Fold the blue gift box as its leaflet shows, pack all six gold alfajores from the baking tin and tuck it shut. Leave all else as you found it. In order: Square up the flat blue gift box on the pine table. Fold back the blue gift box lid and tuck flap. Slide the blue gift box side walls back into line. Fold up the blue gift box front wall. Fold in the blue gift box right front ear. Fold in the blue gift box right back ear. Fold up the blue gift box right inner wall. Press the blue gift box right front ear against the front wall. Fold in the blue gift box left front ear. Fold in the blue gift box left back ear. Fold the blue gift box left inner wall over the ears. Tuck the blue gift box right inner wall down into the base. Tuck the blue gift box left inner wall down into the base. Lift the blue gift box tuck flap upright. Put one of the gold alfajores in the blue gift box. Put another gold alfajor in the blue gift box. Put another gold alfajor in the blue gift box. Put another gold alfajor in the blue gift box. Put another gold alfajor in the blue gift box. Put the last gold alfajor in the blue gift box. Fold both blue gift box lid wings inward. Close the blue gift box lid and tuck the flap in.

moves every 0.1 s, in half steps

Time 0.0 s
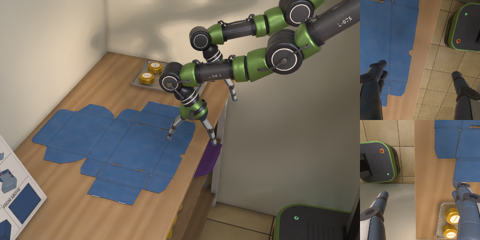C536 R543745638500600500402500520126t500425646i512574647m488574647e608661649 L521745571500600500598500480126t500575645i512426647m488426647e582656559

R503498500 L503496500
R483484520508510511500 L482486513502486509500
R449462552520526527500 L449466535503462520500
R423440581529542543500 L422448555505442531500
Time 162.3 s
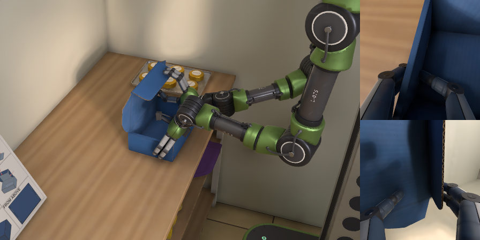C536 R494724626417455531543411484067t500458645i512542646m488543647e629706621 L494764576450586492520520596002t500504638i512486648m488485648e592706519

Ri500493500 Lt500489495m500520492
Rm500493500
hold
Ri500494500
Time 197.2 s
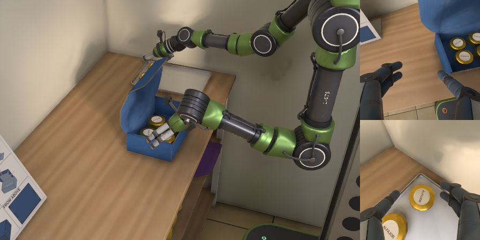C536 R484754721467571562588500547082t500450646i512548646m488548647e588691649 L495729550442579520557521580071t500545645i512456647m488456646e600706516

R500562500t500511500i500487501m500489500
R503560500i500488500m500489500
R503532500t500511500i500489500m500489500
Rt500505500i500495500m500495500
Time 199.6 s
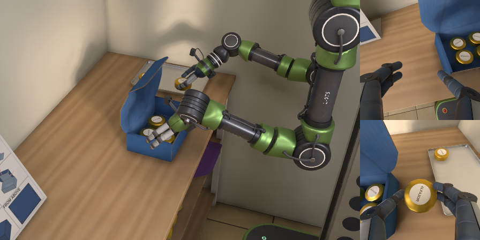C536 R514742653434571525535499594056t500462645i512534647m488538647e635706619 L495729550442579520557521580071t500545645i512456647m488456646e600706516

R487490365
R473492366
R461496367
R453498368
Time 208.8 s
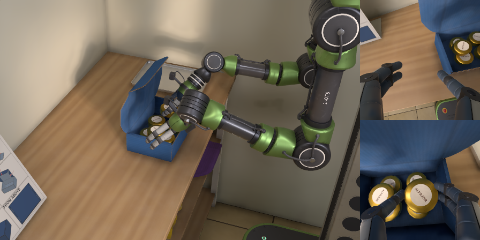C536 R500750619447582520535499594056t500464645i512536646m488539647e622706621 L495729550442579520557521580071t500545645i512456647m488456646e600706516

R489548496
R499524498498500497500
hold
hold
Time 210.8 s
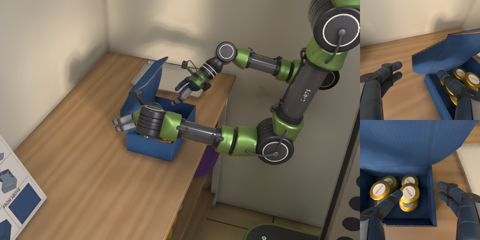C536 R509738628435574519525497597071t500456645i512543647m488544647e633706621 L467725571442555561573501569071t500545645i512456647m488456646e575703518

R560454608513466518500 L466486515507508502500
R535458601510466517500
R504460589507466520500
R459460573501468522500
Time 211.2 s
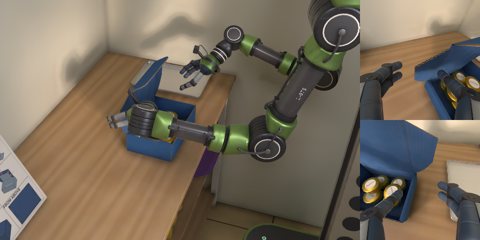C536 R514731644425565508505494600071t500455645i512544647m488544647e635706619 L465724572443553563574500567071t500545645i512456647m488456646e569702518

R424464559494468522500
R398464548489470523500
R393466540488472521500
R423474527492482516500
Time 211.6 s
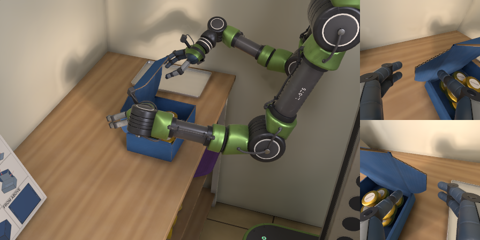C536 R497726652417555491488499599071t500455645i512544647m488544647e617705629 L464724572443553563574500567071t500545645i512456647m488456646e569702518

R461484514
hold
hold
hold
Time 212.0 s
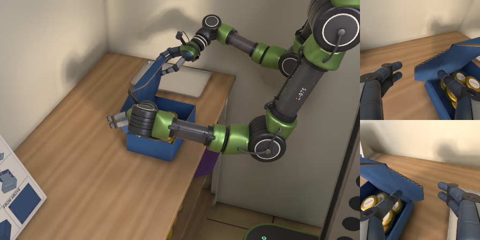C536 R494724653416553488486500599071t500455645i512544647m488544647e612703632 L465724572443553563574500567071t500545645i512456647m488456646e569702518

hold
L500500500
hold
R500500497 L501500502
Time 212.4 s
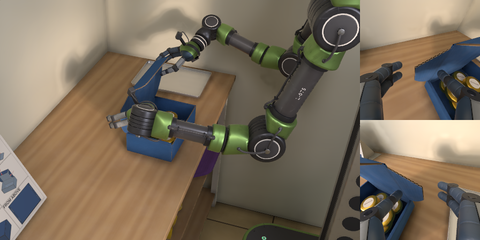C536 R494724653416553489486500599071t500455645i512544647m488544647e612703632 L464724572443553563574500567071t500545645i512456647m488456646e569702518

hold
hold
hold
R496498488500502500500t500505500i500496500m500496500 L506498511501498502500t500496500i500504500m500504500
R491498474500504500500i500495500 L509498523501494502500t500495500i500505500m500505500
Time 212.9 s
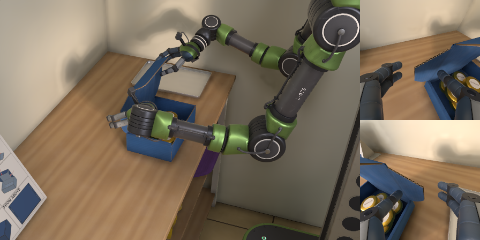C536 R493725652416553489487500599070t500456645i512543647m488544647e612703632 L464725572443553563574500567071t500544645i512456647m488456646e569702518

R487498465500506500500t500505500m500496500 L512498533500492500500t500495500m500505500
R486498461498508501500t500505500i500495500m500495500 L513498535500490500500t500495500i500505500m500505500
R489498461498514501500t500505500i500495500m500495500 L513498535500486500500t500495500i500505500m500505500
R491498464500520500500t500505500i500495500m500495500 L515500531500482500500t500495500i500505500m500505500
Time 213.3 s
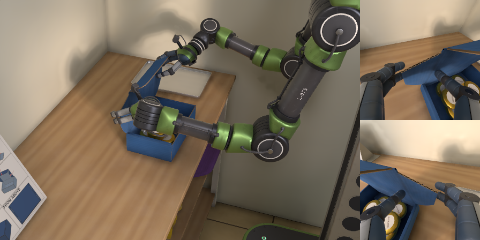C536 R491725646416553493491500600058t500462645i512537647m488538647e613704630 L466725578439553559570500572058t500538646i512462647m488462646e573703520

R500500470500532500500t500505500i500495500m500495500 L519500523500470500500t500495500i500505500m500505500
R508500474500542500500t500505500i500495500m500495500 L522500513500458500500t500495500i500505500m500500501
R513500478501552502500t500505500i500495500m500500499 L524498509501448502500t500495500i500505500m500499500
R513498478501554502500t500505500i500499500 L526498508501444502500t500495500i500501500
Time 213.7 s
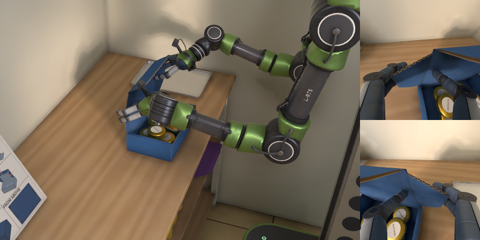C536 R491725642416554512514500599050t500468645i512533647m488537647e621705625 L469725581429554545553500585052t500533646i512466647m488462647e583705520

R511498477501552502500t500505500 L523498511501448502500t500495500
R508498477500548503500t500505500 L521498512501452502500t500495500m500501500
R506498478500544503500t500505500m500500501 L518498514501456502500t500495500i500501500
R503496478501540502500t500504500i500499500 L518498514501460502500t500495500
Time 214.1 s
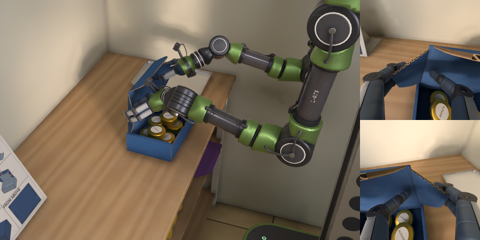C536 R492725639423553535541500591046t500473645i512534647m488538646e627706622 L472725582419554522526500596047t500527646i512466647m488461647e591706519

R503498478500530500500t500504500 L516498515501470502500t500495500i500501500
R503498478500520500500t500504500i500499500 L516498515501480502500t500495500m500501500
R503498480t500504500i500499500m500500499 L515498514t500495500i500501500
R503498483t500504500 L514498512t500495500
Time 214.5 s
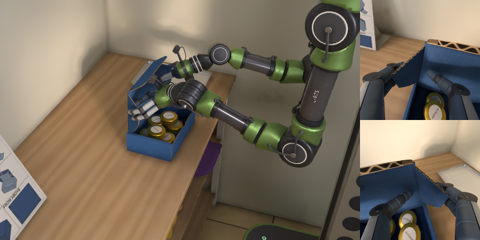C536 R493725636429553545554500584042t500478645i512535647m488539647e628706621 L474725584416553511513499599041t500521646i512465647m488461647e593706518

R504498485501500502500t500504500 L513498510500500500500t500495500
R507498485501496502500t500504500i500499500 L514500509500504500500t500495500
R508498487500492500500t500504500 L515500507500508500500t500495500
R508498487500490500500t500504500 L515500504500510500500t500495500m500501500
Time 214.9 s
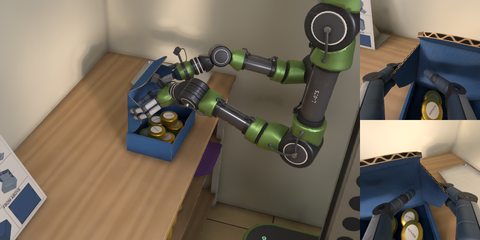C536 R493725634428553544552500585038t500483645i512535647m488540646e629706621 L476725586416553512514499599036t500516646i512465647m488461647e594706518

R509498488500490500500t500504500 L514498502500510500500t500495500m500501500
R509498488500490500500t500504500 L514498502500510500500t500495500m500501500
Rt500504500m500499500 Lt500495500m500500499
Rt500504500m500499500 Lt500495500
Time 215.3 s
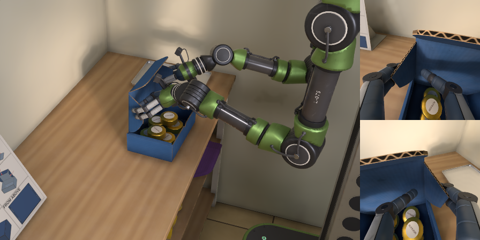C536 R494725632425553540547500588034t500487645i512535647m488541646e630706621 L478725586417553517520499598031t500510646i512465647m488459647e595706517

R503500498t500504500m500499500 Lt500499500m500501500
Rt500504500i500499500m500499500 L503498500t500495497i500506499m500506500
Rt500504500m500499500 Lt500490494i500511498m500511499
Lt500487492i500514497m500515498
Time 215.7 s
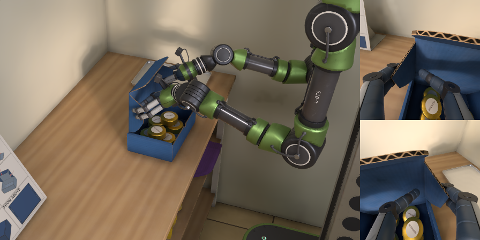C536 R494725632425553540547500588030t500492645i512535647m488542647e630706621 L478725586417553518520499598023t500504643i512467647m488461647e595706517

Rt500504498i500494499m500494500
Rt500509495i500489498m500489499 Lt500493497i500512497m500511498
Rt500512492i500486497m500486498 Lt500496500i500510498m500508499
Rt500510494 Lt500497500
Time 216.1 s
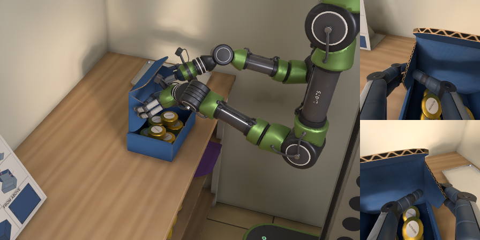C536 R494725632425553540547500588016t500500641i512531646m488536646e630706621 L478725586417553518520499598002t500494638i512476645m488472645e595706517

Rt500508497i500488498m500489499 Lt500496500i500509498m500506499
Ri500490498 Li500509498m500505499
Rt500504500i500491498m500493499 Lt500496499i500509498m500505499
Rt500504500i500491498m500494499 Lt500496499i500510498m500506499
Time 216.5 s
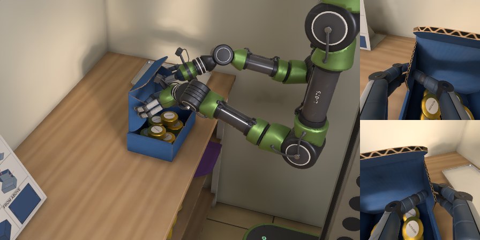C536 R494725632425553540547500588001t500508638i512524645m488527645e630706621 L478725586417553517520499598000t500492639i512477645m488475645e595706517

Ri500491498m500494499 Lt500495499
Rt500504499i500490498 Lt500495498i500511497
R502498496500498503500t500504499i500489498m500494499 L504500502501502502500m500507499
R502502493t500505498m500494499 L505502504502502503500i500512496m500508498
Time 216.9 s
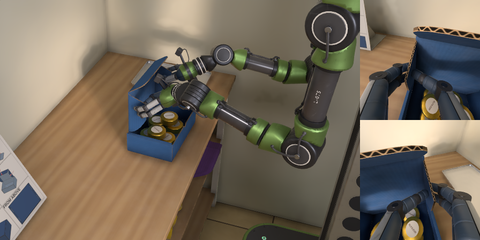C536 R494725632425553540547500588000t500509639i512523646m488526645e630706621 L478725586417553518520499598000t500491640i512477646m488475645e595706517

R502504493499498506500m500493499 L508506504505502504500
R503506490498498507500i500488497 L509508506505502504500
R507510490497496510500i500487497 L514510505508502504500
R512514489496496511500 L518514501509504506500t500495497
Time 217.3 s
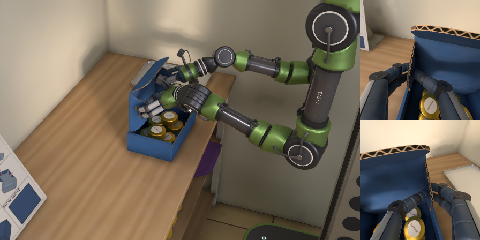C536 R495725631422550538546503589000t500509640i512524646m488525645e632706621 L479725587416550520521497598000t500491640i512476646m488475645e597706516

R519516489496496511500 L523518498510504507500i500513497
R526520488494498512500 L528520494512504506500
R529522489495498514500 L533524491513502508500
R532526489496498515500 L532526489513502508500
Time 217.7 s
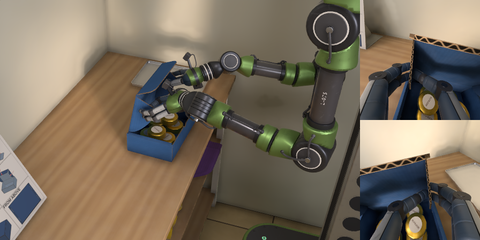C536 R499728629418545536544508589000t500509640i512524646m488525646e638706621 L483727586414545525523492597000t500491640i512476646m488475645e602706513

R533530488499498518500 L533532488514502512500
R533534488500498520500 L533534488513502515500
R533538488501498522500 L533538488512500516500
R532538489501500522500t500506496 L532540486512500516500
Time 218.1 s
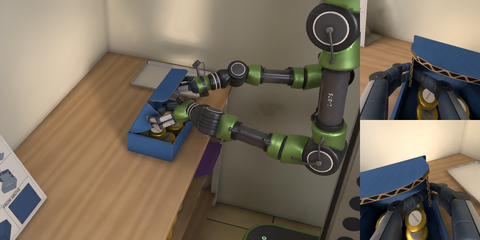C536 R504732627413535535542513590000t500509640i512524646m488525646e645705621 L489732584411535528525486596000t500492640i512476646m488475645e609705509

R530542490503502520500 L529544489510498517500
R527544493504502519500 L526546488510498517500
R526548495504502519500 L523548488509498518500t500493496m500506499
R525548497507502520500i500488497 L522548489509498518500
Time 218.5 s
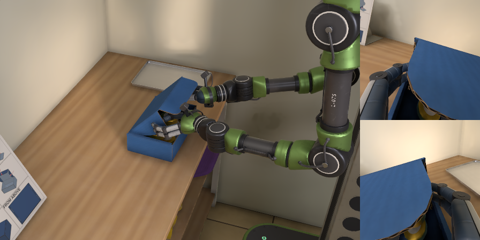C536 R509739626410524537541516590000t500508640i512523646m488525646e649704621 L493739582407524529525483595000t500492640i512477646m488475645e612704507

R519536499505504516500 L517538490506496515500
hold
hold
R503502498 Lt500492494i500511497m500508498
